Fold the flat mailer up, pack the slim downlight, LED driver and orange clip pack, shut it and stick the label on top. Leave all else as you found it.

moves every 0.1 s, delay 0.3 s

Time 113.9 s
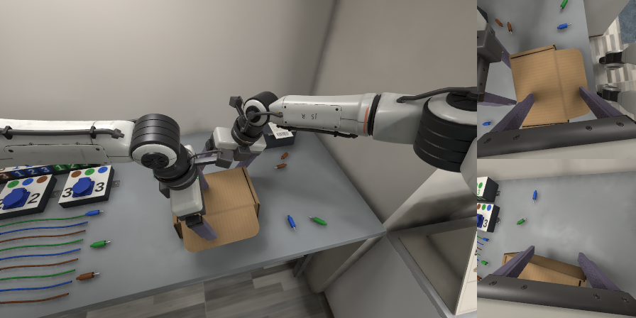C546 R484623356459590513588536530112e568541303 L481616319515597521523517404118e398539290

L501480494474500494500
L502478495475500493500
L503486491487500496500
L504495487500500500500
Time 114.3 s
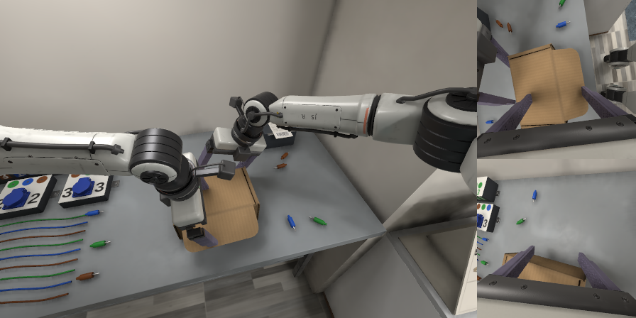C546 R484623356459590513588536530112e568541302 L481615317514597518522514404128e398539290

L503499489
hold
L500501500
hold
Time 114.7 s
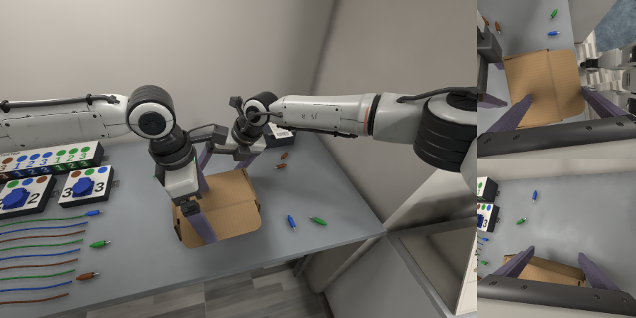C546 R484623356459590513588536530112e568540302 L482609314520598497523492403128e398538289

R500500499 L500502500501500500500
R497500494500497500500 L501505497505497501500e500495500
R495500489500494500500e500499500 L502507495508494502500e501496501
R497500491e501498500 L500505501
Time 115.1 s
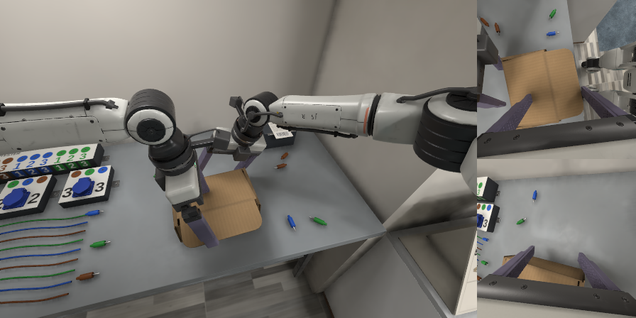C546 R484623356459590513588536530112e568540302 L482609312520598499523495403128e398537289

R499501496e501500500 L497503509502499501484
L497500511506499502500
L498498508513499503500
L499496506516500504500
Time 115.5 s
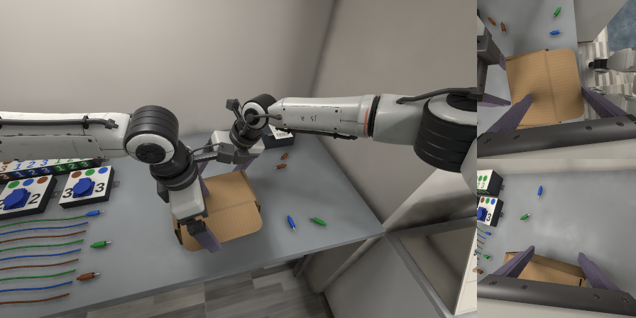C546 R482623353458590511587536534112e568540303 L483611312517598509528504404128e398537290

L499497508515500504488
L498495511513500503500
L497494513511499502487
L497493515511499503500
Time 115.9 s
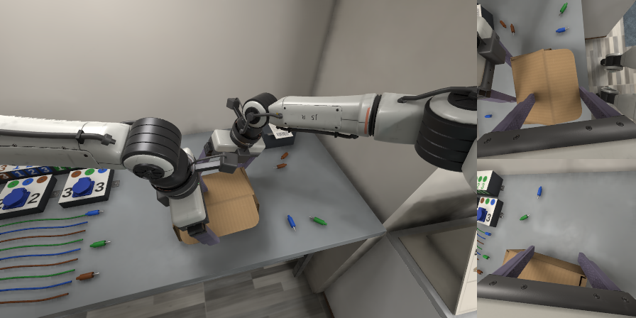C546 R482623354458590512587536534113e568540303 L482611314513596524527520406113e399535290

L497497514510499503490e507495504
L496497515512500503490
L496499514512500503490
L497500513512499503490
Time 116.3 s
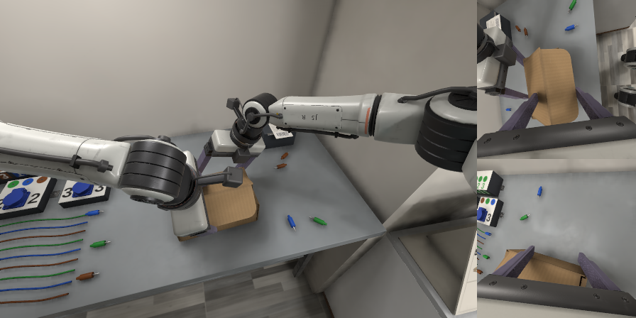C546 R483623353458590512587536534113e568540303 L481608317508591541526538411095e402534292

L498500512510499503508
L500502502499500499500
R499501498 L502503491487500496532
R499501499500499500500 L504504485482500495500
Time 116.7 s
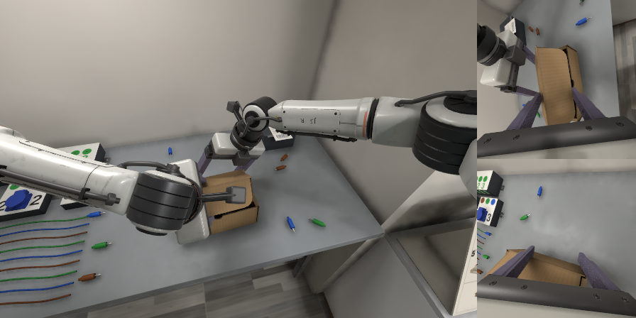C546 R483625353458590511587536534113e568541302 L479609323503582557523555420078e405536293

L506503484483500495520
L505502484484500495500
L504501485484500495500
L503500488485500496500
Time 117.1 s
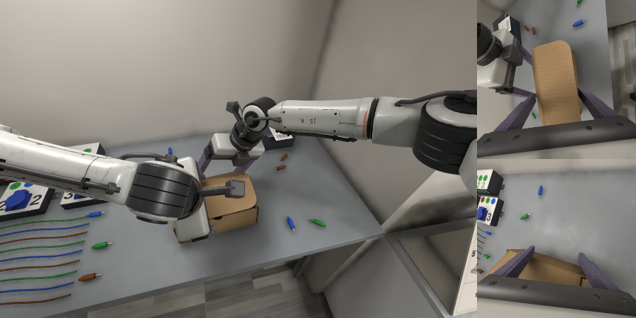C546 R482625353458590511587536534112e568541302 L480610321505587550525547415108e403535292

L502499493487500496500
L501499497492500497500
hold
hold
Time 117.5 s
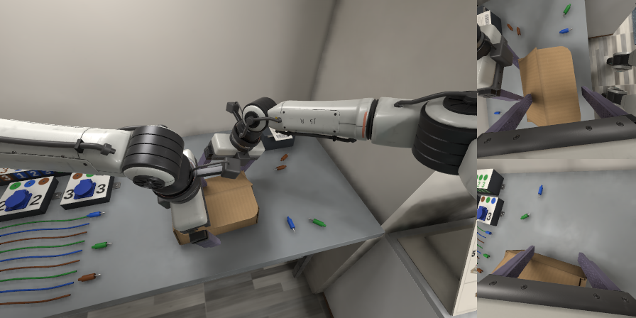C546 R482625353458590511586536535112e568542302 L482610314512595528527524407128e400535290

R498500497 L498497498493499499500
R496500495500499500500 L497493497485499496500
L497490499483499495500
R499500499 L499491500484500495487
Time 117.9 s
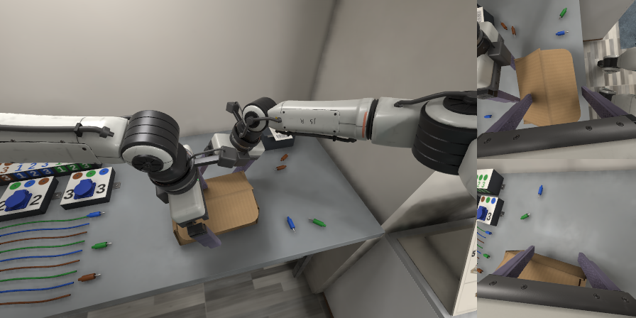C546 R482625353458590511586536535112e568542302 L482609313515597519528514405128e398536290

L500494504489500496500
L499498506495500498473
L498500507
L498501507501500501495
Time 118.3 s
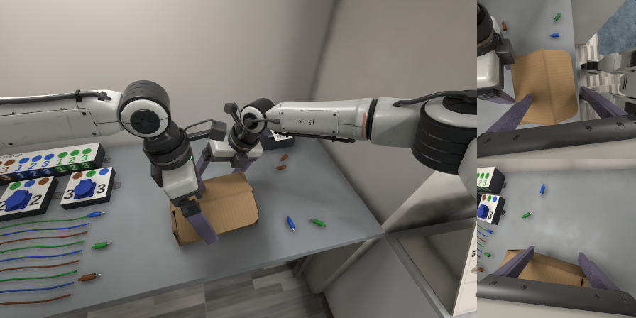C546 R481625351458590511586536536112e568541302 L481606313521598496529490405128e397537289

L498504506508500503500
L498507504516500505495
L498507504519499506500
L498506505519500505493
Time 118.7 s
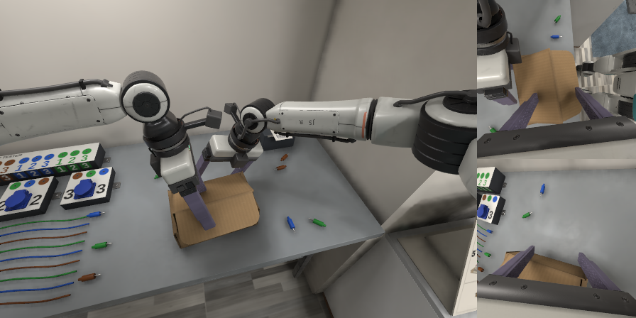C546 R481625351458590511586536536112e568541302 L481605315522597492529486405096e398537289

L499504506518500505500e502495502
L498502507516500505493e507494504
L499498507512500504500
L498495507508500502493
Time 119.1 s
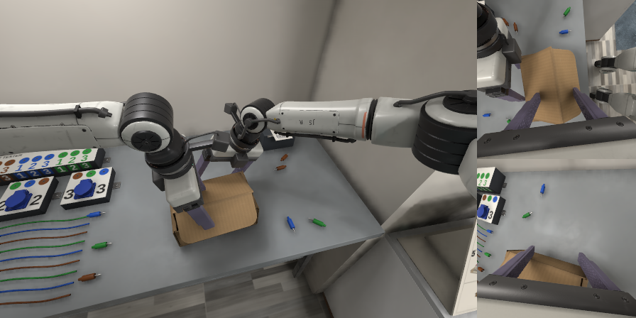C546 R481625351458590511586536536112e568541302 L480608317515597517529512405084e397536289

L498493508505500501500
L497492508503500501494
L497492508502500501500
L497493509502500501492
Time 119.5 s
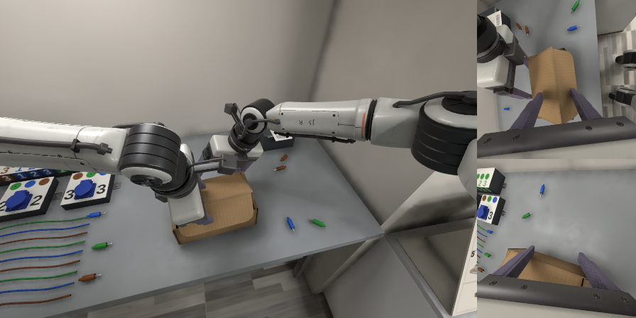C546 R481625352458590511586536535112e568542302 L479608319509593535528531409071e399534290

L497497510
L497503510
L498511506
L499517502501500500507
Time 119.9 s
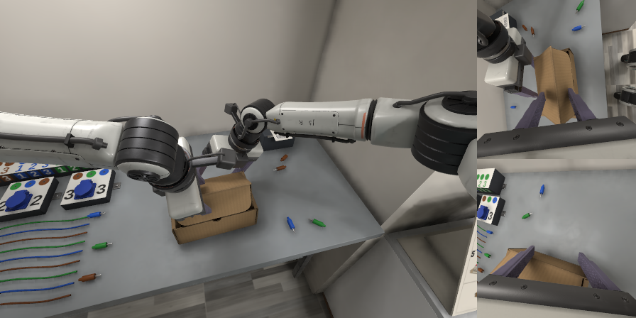C546 R481625352458590511586536535112e568542302 L478605322508592538527535410059e399532290

L500520500
L500518499500500500514
L500511499495500499500
L500503498491500498500
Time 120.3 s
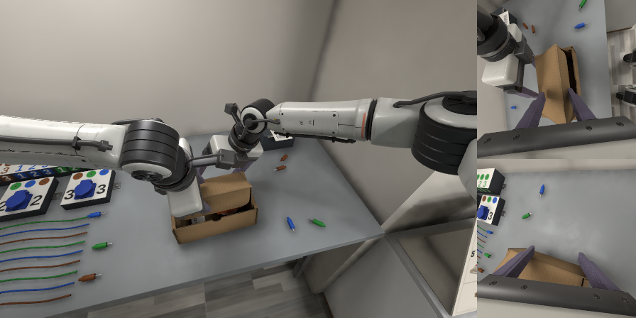C546 R481625352458590511586536535112e568542302 L478609324508592539527535410058e398535290

L501500496488500497500
R500500500 L502498495488500496514
L502499493487500496500
L502500491488500496505
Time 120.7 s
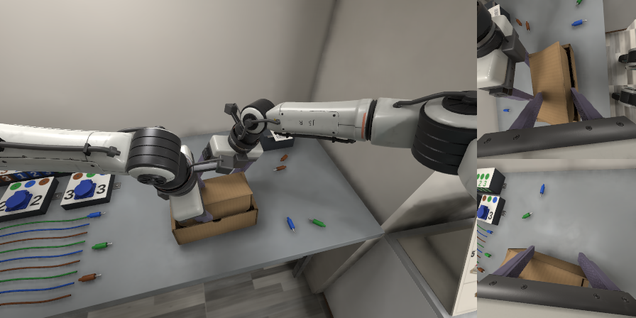C546 R481626351458590511586536535112e568542302 L478613323510594532528529408073e398537289

L503503491490500497500e499499500
L502505493492500497500e500500500
L502507495494500498500e500504500
L501509497496500499500e500506500
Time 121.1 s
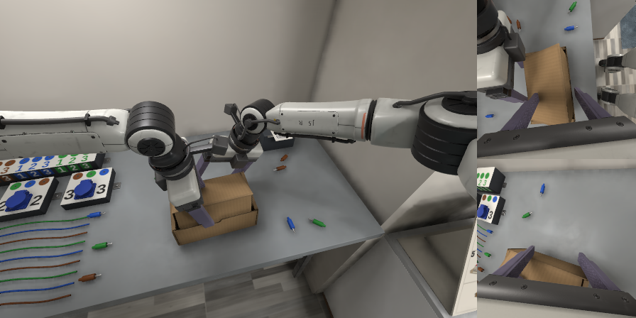C546 R481626351458590510586536536112e568542302 L479612321516598515529510405092e397537289

L500510497
L500509498
L500509498
L500508498
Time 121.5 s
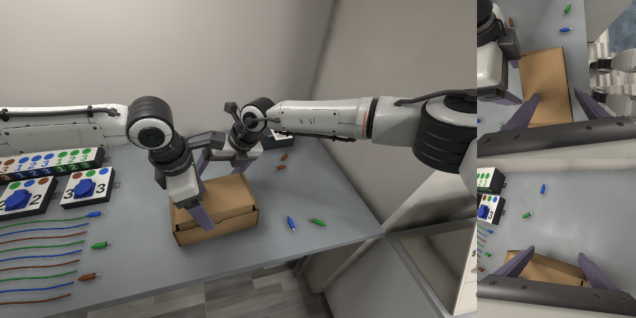C546 R481625351458590511586536536112e568541302 L480614319518598506529501404092e397537289

L500506499
hold
hold
R501481503500500500468 L500489498
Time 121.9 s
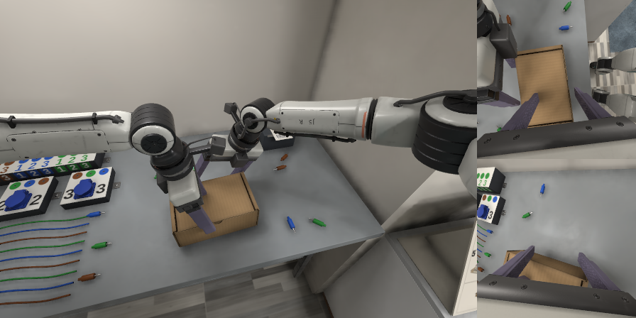C546 R481625351458590511586536536112e568541302 L480616319518598507529501404092e397539289

R503461506500500500460 L498474499498500500460
R510452508500500500460 L489472505499500501460
R516458509499501503460 L479481508499500503460
R517472514499505518500 L475486511499500503500
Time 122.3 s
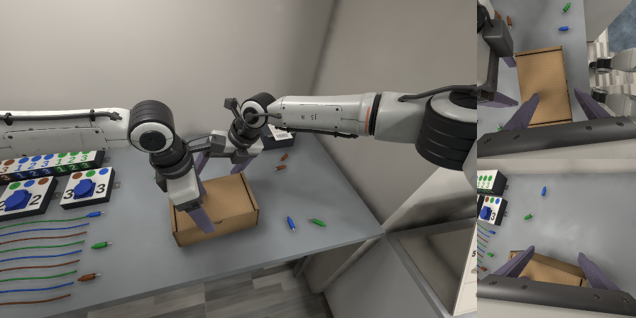C546 R481619352458590511586536536112e568540302 L479613318518598506529500404092e397538289

R517485518499509534460 L476488511499500503460
R522489520501515540460 L486493506499500502460
R525485520503520539460 L495498502500500501462
R525483518502524535481
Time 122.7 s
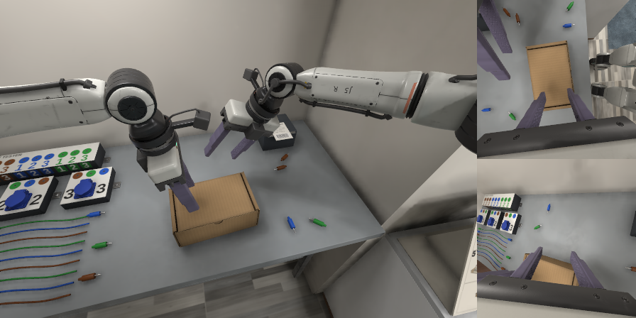C546 R487604356448585512583546533072e579535301 L472605322515599505529500404056e394534287

R527483518500526531500
R528487517497527526500
R528492516494527523500
R526495515491526519500
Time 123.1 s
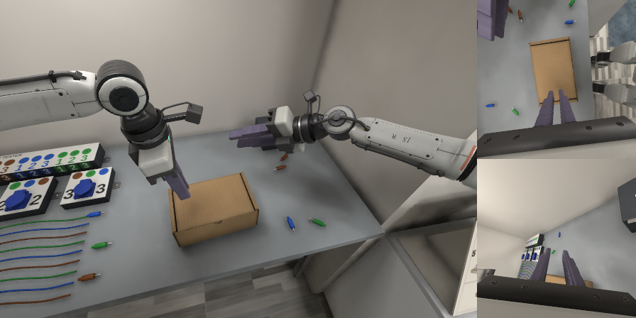C546 R496598364417545533552584516030e602556287 L468603323514599504529500404014e392533285

R526497515490525516500
R527498514490523511500
R529503513490521506500
R531506512490520500500
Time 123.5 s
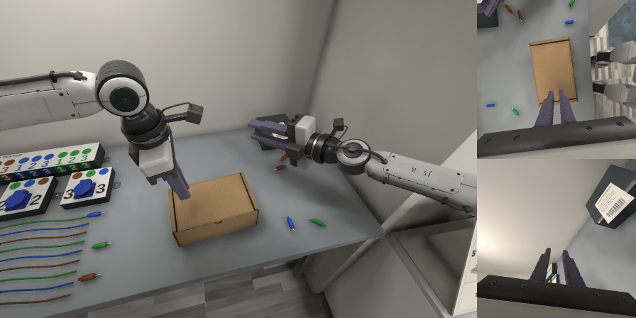C546 R510593372428521566519598490030e611562277 L468603323514599504529500404014e392533285

R531510510489518496500
R531516507487517492500
R531524504486516490500
R532526501485515488500
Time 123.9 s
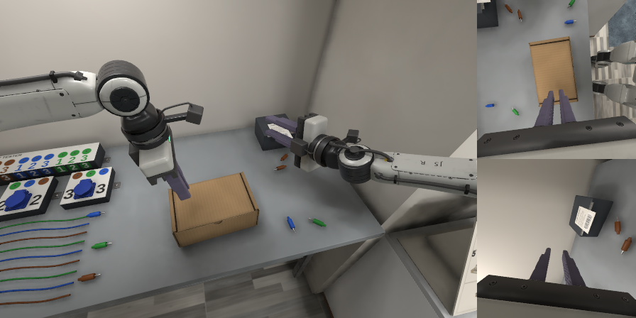C546 R523595377450527582506596472030e612549280 L468603323514599504529500404014e392533285

R532524499485514488500
R520514498490508492500
R506506499496503497500
hold
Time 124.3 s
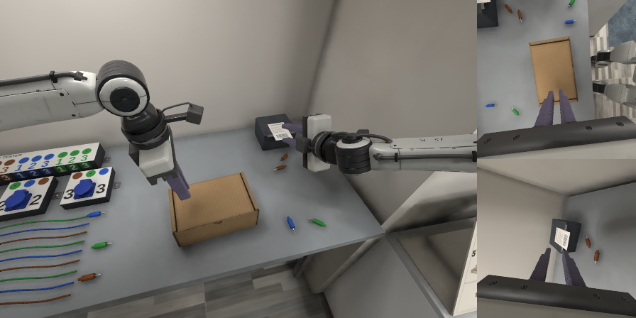C546 R537604379475550583511586451030e609536285 L468603323514599504529500404014e392533285

R499500500
hold
hold
R498510507509500502500
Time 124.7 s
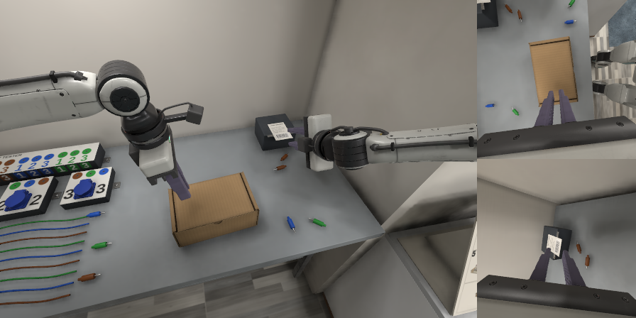C546 R540607379482556581513583445030e606532287 L468603323514599504529500404014e392533286

R495519514518500504500
R496522517521500505500
R494518519520500505500
R494513522514500504500
R493508524507499502470
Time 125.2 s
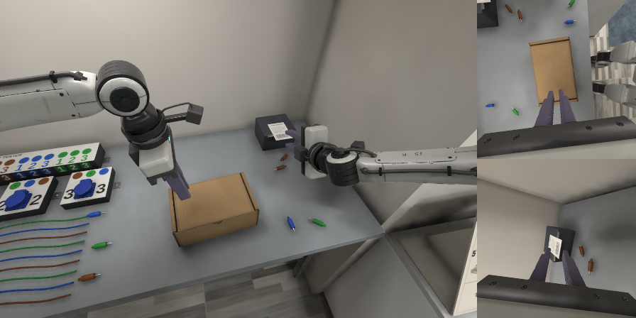C546 R539611382481545587510589456030e606542287 L468603323514599505529500404014e392533286

R496503516
R498502505501500500500
hold
R500500500
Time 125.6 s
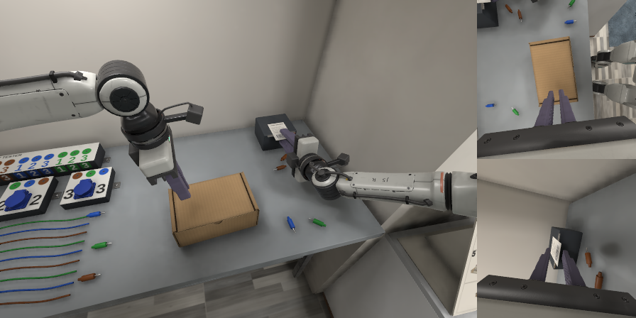C546 R536617392478525594506597476030e600559287 L468603323514599505529500404014e392533285

hold
hold
R501496498e502494501
R501490496499500500500e505489501
R502483493496500499500
